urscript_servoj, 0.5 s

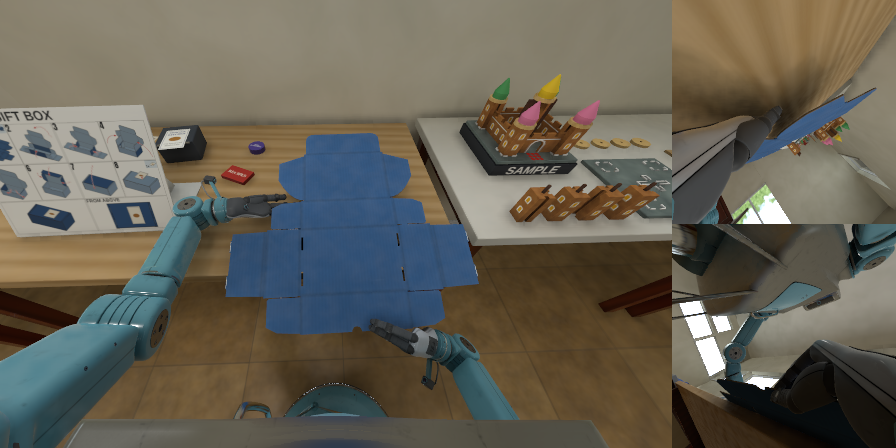R joints -3 9 -4 72 132 -97 -143, 300 -86 762, 39 92 -8, -23 18 95, 0, tips 15 41 124, 17 53 124, 4 54 125. L joints 42 17 -8 53 110 -84 85, 590 141 908, 14 -78 61, -11 60 79, 28, tips 56 -104 74, 26 -141 100, 5 -153 102. Torso joints 252. Base. Head 0 52. Camera 166 0 1300, 62 0 -78, 0 -100 0
servoj([-0.0597, 0.1620, -0.0669, 1.2541, 2.2983, -1.6876, -2.4919]) # right
rq_move(255) # right
set_thumb([0.015, 0.041, 0.124]) # right
set_index([0.017, 0.053, 0.124]) # right
set_middle([0.004, 0.054, 0.125]) # right
servoj([0.7414, 0.2953, -0.1378, 0.9328, 1.9159, -1.4587, 1.4830]) # left
rq_move(181) # left
set_thumb([0.056, -0.104, 0.074]) # left
set_index([0.026, -0.141, 0.100]) # left
set_middle([0.005, -0.153, 0.102]) # left
set_torso([0.252])
set_base([0.000, 0.000, 0.0000])
set_head([0.0014, 0.9011])

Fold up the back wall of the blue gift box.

servoj([-0.0599, 0.1625, -0.0668, 1.2547, 2.2983, -1.6854, -2.4895]) # right
set_thumb([0.020, 0.067, 0.112]) # right
set_index([0.019, 0.039, 0.118]) # right
set_middle([0.005, 0.047, 0.121]) # right
servoj([0.8362, 0.2497, -0.1751, 0.7772, 1.9067, -1.5229, 1.4208]) # left
set_index([0.027, -0.143, 0.097]) # left
set_middle([0.005, -0.153, 0.103]) # left
